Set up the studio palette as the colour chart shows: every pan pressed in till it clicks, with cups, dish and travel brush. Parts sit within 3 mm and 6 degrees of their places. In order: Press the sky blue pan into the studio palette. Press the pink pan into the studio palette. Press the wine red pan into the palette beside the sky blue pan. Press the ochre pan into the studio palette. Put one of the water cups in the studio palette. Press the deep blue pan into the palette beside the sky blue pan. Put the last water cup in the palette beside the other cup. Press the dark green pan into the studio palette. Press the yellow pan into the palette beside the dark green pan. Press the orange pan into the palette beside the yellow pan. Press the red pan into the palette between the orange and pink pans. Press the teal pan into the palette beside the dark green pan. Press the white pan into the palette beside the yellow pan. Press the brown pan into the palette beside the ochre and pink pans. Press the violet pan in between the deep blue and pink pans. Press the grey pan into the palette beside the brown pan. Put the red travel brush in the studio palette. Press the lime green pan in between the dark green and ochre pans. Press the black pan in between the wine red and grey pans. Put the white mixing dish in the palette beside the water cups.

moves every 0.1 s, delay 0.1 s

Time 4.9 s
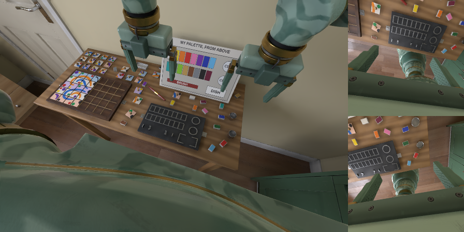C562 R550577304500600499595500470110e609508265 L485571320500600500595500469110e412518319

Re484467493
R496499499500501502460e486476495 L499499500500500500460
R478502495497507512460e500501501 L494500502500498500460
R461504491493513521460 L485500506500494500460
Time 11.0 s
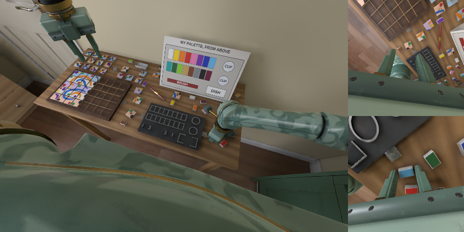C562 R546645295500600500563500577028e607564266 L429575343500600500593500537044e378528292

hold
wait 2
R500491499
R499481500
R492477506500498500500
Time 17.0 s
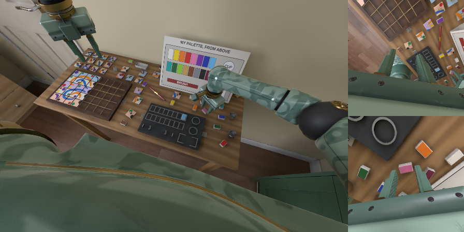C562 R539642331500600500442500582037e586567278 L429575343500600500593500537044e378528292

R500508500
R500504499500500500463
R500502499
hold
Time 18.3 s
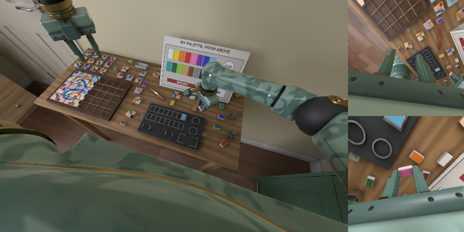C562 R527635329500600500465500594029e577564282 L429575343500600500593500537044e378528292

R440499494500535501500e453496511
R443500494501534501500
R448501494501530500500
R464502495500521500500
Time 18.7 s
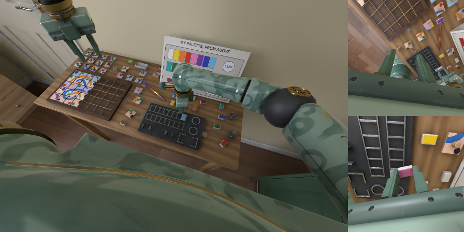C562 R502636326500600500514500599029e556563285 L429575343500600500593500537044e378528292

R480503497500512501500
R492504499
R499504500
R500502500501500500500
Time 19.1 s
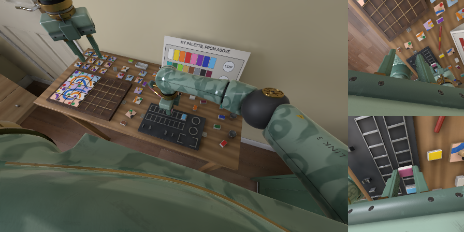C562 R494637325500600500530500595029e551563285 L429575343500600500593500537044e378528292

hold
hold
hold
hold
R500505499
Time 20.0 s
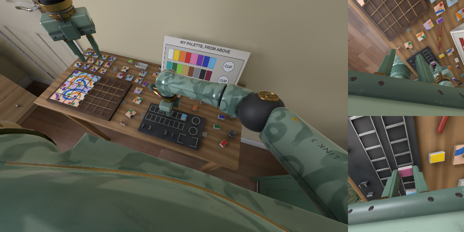C562 R494641325500600500530500595029e550566284 L429575343500600500593500537044e378528292

R500509499
R500504500
R500498499
R500497499
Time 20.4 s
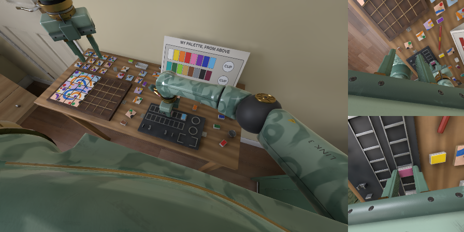C562 R494642326500600501530500595029e550566284 L429575343500600500593500537044e378529292

hold
hold
hold
R500497499500500500510
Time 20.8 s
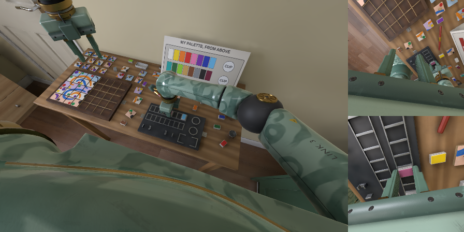C562 R494642325500600501530499595029e550566283 L429575343500600500593500537044e378528292

R500497499500500500508
hold
hold
R500499500
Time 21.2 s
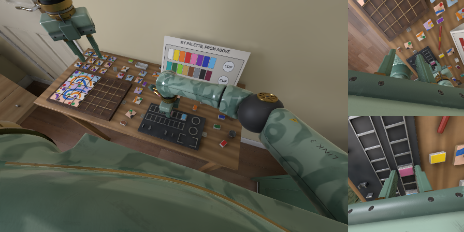C562 R494641325500600501530499595037e550566284 L429575343500600500593500537044e378528292

R500496500
R501492500500501500500
R508490503500506500500
R515490506500512500500
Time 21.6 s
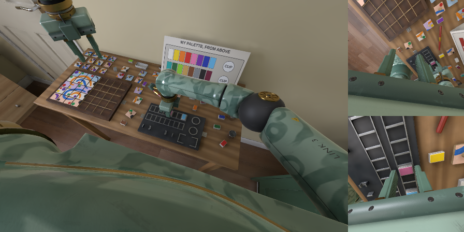C562 R494639326500600501532500595037e552564285 L429575343500600500593500537044e378528292

R526493510500521500500
R535497514500529500500
R540499517500533501500e525494502
R542500517500534501500e524493502
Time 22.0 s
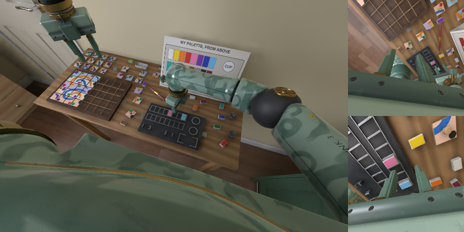C562 R507637331500600500562500578037e561562286 L429575343500600500593500537044e378529292

R542499517500534500500
R542499517500534500500
R541500517500534500500
R540501516500533500500
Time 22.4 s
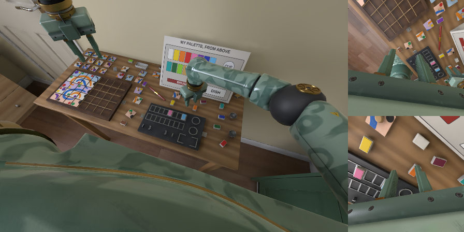C562 R525637339500600500593500537037e570560285 L429575343500600500593500537044e378528292

R534502513500527500500
R525503510500520500500
R514503505500512500500
R505502502
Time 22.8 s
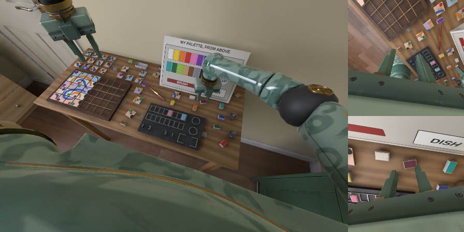C562 R537638344500600500600500503037e572560285 L429575343500600500593500537044e378528292

R501501500
hold
hold
hold
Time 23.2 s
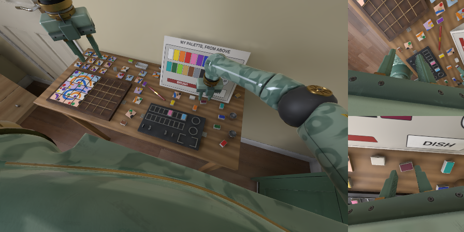C562 R538639345500600500600500499037e572561285 L429575343500600500593500537044e378528292

R501506500
R501511500500501500500
R500513500
R500511500
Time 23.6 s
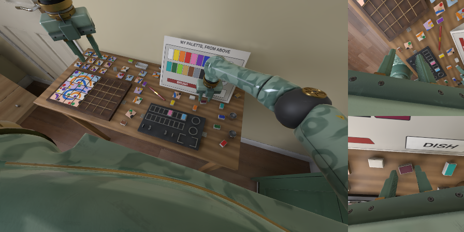C562 R538642345500600500600500498037e571562284 L429575343500600500593500537044e378528292

R500508500
R500504500501500499463
hold
R500500499500500500500
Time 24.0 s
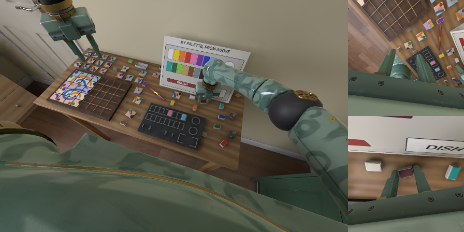C562 R538645345500600500600500498029e569564284 L429575343500600500593500537044e378528292

hold
R500498499
R500491499
R499482499500498500500
R495478494500493500500
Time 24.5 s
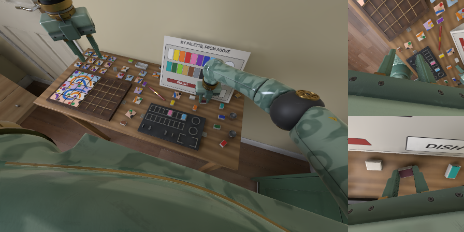C562 R538642345500600500600500498029e571562284 L429575343500600500593500537044e378528292

R488479487500487500500
R480487476499477500500e514491500
R473494468499468500500
R468499463499463500500
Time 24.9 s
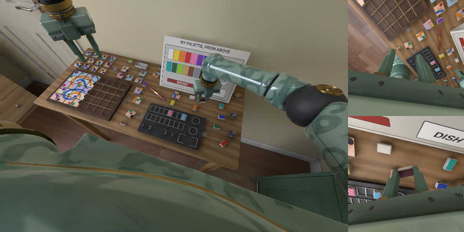C562 R532635337500600500597500525029e578559284 L429575343500600500593500537044e378528292

R467500462499462500500
R467500461499461500500
R467500462499462500500
R469501464499464500500
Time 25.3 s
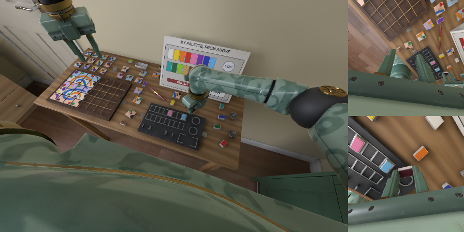C562 R518635321500600500568500573029e577561284 L429575343500600500593500537044e378528292

R472502467499467500500
R480503477500477500500
R489504487500487500500
R496504494
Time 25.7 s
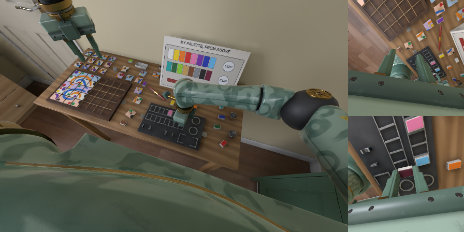C562 R508636309500600500533500595029e574563284 L429575343500600500593500537044e378528292

R499504498
R500502500500500500500
hold
hold
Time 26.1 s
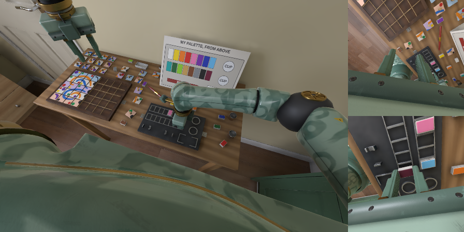C562 R507637308500600500530500595029e573564283 L429575343500600500593500537044e378528292

R500505500
R500511500
R499512500
R500511499
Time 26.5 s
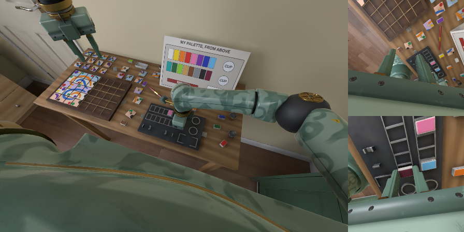C562 R507641308500600500530500595029e572566283 L429575343500600500593500537044e378528292

R500510499
R500510500
R500504500
R500498500
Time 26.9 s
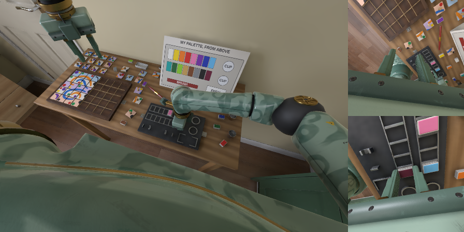C562 R507642309500600500530500595029e572567283 L429575343500600500593500537044e378529293

R500497500
hold
hold
hold
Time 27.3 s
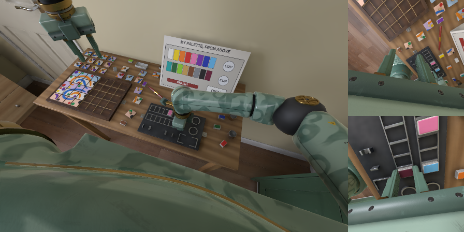C562 R507642308500600500530500595029e572567282 L429575343500600500593500537044e378528292

R500497500500500500510
R500497500500500500508
R500498499
R500496500
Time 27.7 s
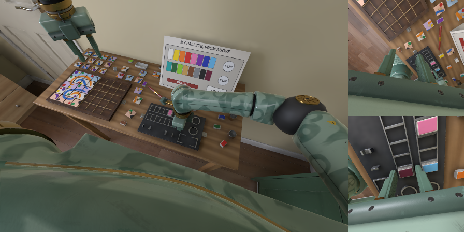C562 R507641308500600500530500595037e572566283 L429575343500600500593500537044e378528292

R502492500500501500500
R512490501501503501500
R524490502501505502500
R542493504501509504500
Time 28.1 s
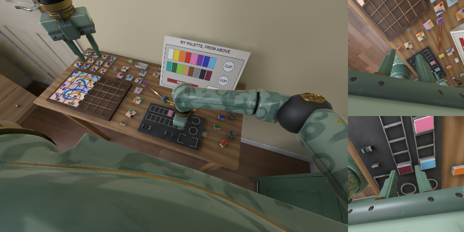C562 R511638309499600501533500594037e579564282 L429575343500600500593500537044e378528292

R558497507502512505500
R565499510503514506500
R566500511503514506500
R566500514503514505500
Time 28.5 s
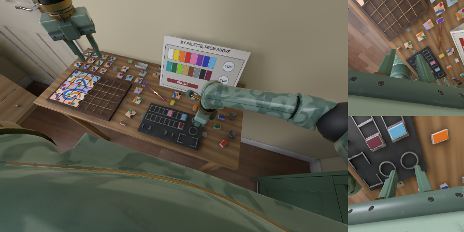C562 R535637313491599505550500587037e602563271 L429575343500600500593500537044e378528292

R565500517504514505500
R564499522504514505500
R563499526504514505500
R560499533505515504500
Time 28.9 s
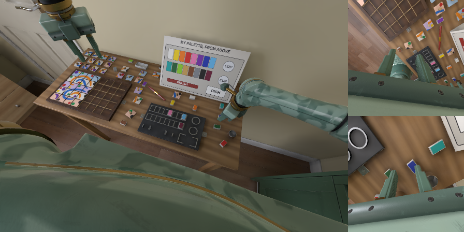C562 R559637320486598512565500576037e613562261 L429575343500600500593500537044e378528292

R555499540505515504500
R543499550506514504500
R531500556506514503500
R515501552505512502500
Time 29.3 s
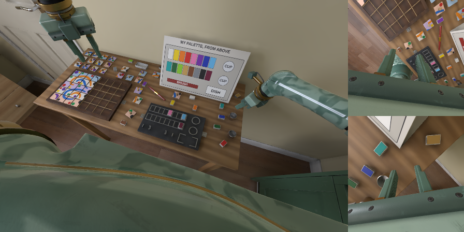C562 R584637341483596523581501558037e611563263 L429575343500600500593500537044e378528292

R503502542504509502500
R498502525503505501500
R497502510
hold
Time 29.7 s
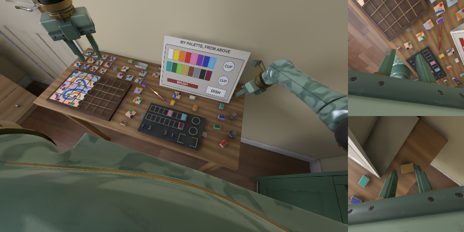C562 R587638356483594529587501549037e601565270 L429575343500600500593500537044e378528292

hold
hold
hold
hold
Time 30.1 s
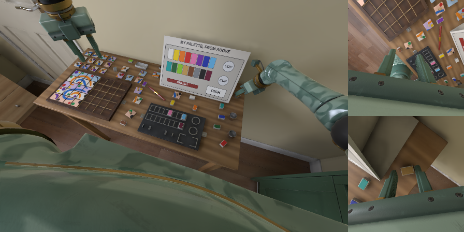C562 R586638356483594530587500549037e601565271 L429575343500600500593500537044e378528292

hold
hold
R499499500
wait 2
R500499499
R500502500
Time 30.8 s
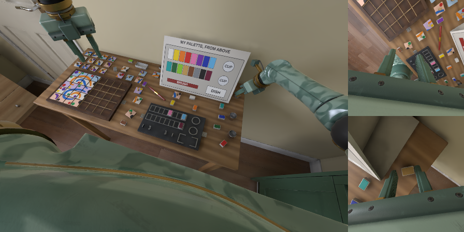C562 R586638356483594530587500549037e601565271 L429575343500600500593500537044e378528292

R501507501500501500500
R500511501
R500512501
R500510500
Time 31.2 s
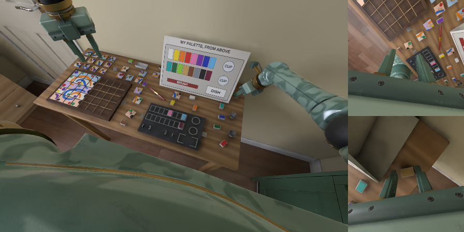C562 R586642357483594530588500548037e598567272 L429575343500600500593500537044e378528292

R500506499
R500502499500500500463
hold
hold
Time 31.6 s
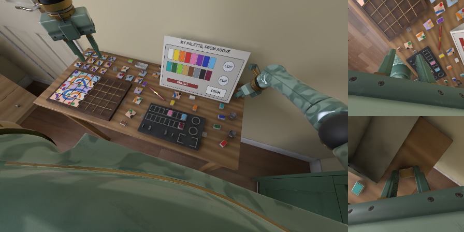C562 R586644357483594530588501548029e597567272 L429575343500600500593500537044e378528292

hold
R500495500
R500486500e509489498
R499480494501499499500
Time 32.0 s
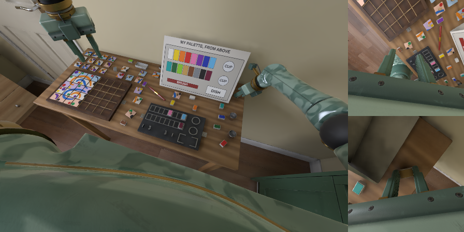C562 R586641357483594530588500548029e599566272 L429575343500600500593500537044e378528292

R497480484500497500500
R489485469500494501500
R479492455500491500500
R468497449499488500500
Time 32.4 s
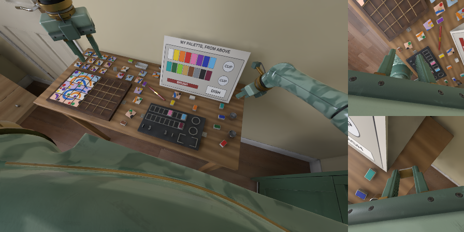C562 R582635344482594530584499555029e612562262 L429575343500600500593500537044e378528292

R457500451499487501500
R449501458499488501500
R443501466499488500500
R439500473499487500500
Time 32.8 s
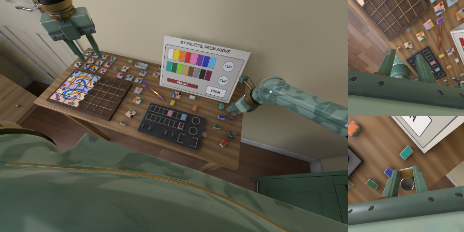C562 R564635328477594526574499567029e617562256 L429575343500600500593500537044e378528292

R436500478499487500500
R435500483500488501500
R435500487500488501500e470507526
R435500490500488500500
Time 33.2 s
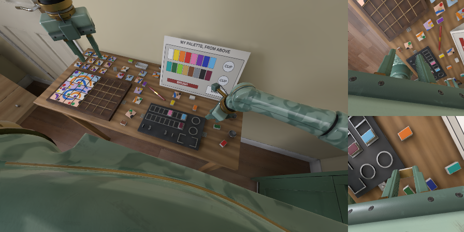C562 R534635318472594520558500581029e606567265 L429575343500600500593500537044e378528292

R434499493500488500500
R434499495500488500500
R435499496500488500500
R437500498500489500500
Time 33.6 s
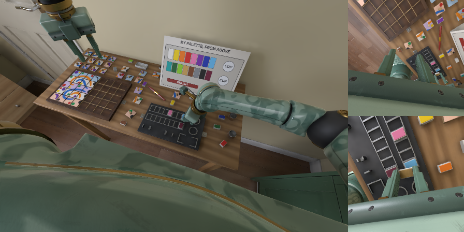C562 R505635315470594514543500590029e586569277 L429575343500600500593500537044e378528292

R440500500500489500500
R452500501501491501500
R470502501501495501500
R487503501
